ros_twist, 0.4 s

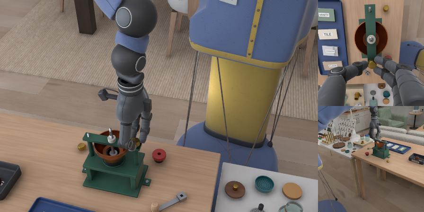R 731 -121 182, 0 0 -100, -100 -7 0, 15, tips 0 -19 175, 15 18 178, -15 17 177. Camera 1332 227 925, -68 -31 -67, -41 91 0

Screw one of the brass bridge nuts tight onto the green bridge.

twist: {linear: {x: -0.003, y: -0.007, z: 0.001}, angular: {x: -0.01, y: 0.01, z: -1.82}}
gripper: {position: 0.000}
thumb: {thumb_x: 0.000, thumb_y: 0.000, thumb_z: 0.000}
index: {index_x: 0.000, index_y: 0.000, index_z: 0.000}
middle: {middle_x: 0.000, middle_y: 0.000, middle_z: 0.000}
